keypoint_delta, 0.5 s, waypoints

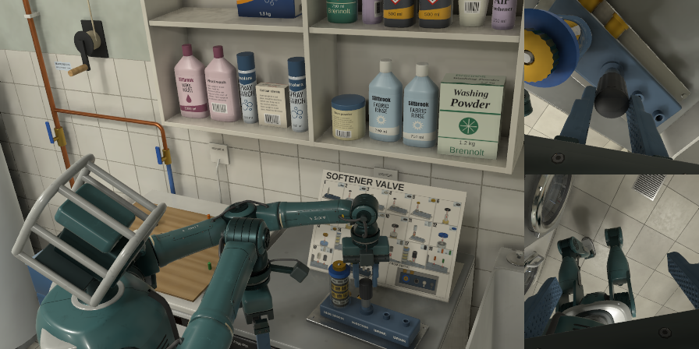R -71 747 845, 0 100 0, 20 0 -98, 110. L 179 948 1239, 0 100 0, 100 0 -7, 33. Base. Camera 1092, -4 45 89, 100 9 0

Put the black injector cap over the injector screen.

R500500500 L500512500494500500506500500 B500500500
